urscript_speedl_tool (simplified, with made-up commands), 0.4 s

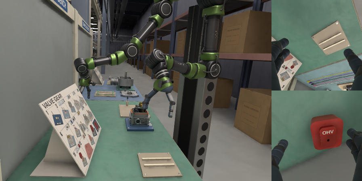R -340 310 1188, -9 100 -4, -29 -6 -96, 119, tips 0 -69 145, 12 68 147, -12 68 146. L 113 237 779, -17 98 -13, 83 7 -55, 111, tips 0 65 146, 12 -63 147, -12 -63 147. Base. Camera 437, 1 19 98, 100 -6 0

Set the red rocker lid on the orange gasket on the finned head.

right: speedl(in_tool([-0.022, 0.025, 0.016, 0.06, 0.17, -1.20]), a=5)
right: rq_move(13)
right: set_thumb([0.000, 0.000, 0.000])
right: set_index([0.000, 0.000, 0.000])
right: set_middle([0.000, 0.000, 0.000])
left: speedl(in_tool([0.000, 0.000, 0.000, 0.00, 0.00, 0.00]), a=5)
left: rq_move(30)
left: set_thumb([0.000, 0.000, 0.000])
left: set_index([0.000, 0.000, 0.000])
left: set_middle([0.000, 0.000, 0.000])
set_base([0.000, 0.000, 0.000])
